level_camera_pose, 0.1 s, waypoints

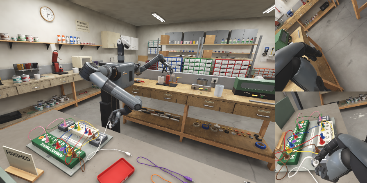R -163 468 703, -37 69 -62, -75 17 63, 0, tips 15 35 123, 25 59 125, 6 45 63, -14 43 56. L 392 276 1639, 0 100 0, -88 0 47, 96, tips 17 13 122, 29 -106 123, 6 -107 125, -18 -107 121. Base. Camera 634, 1 32 95, 100 -2 0
R459617426463569438425517563000t500500500i500500500m500500500r500500500 L598569660500600500412500547096t500500500i500500500m500500500r500500500 B500500500

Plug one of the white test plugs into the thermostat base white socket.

R459617426464569438425518563000t503507498i499491497 L598569659500600500412500547096
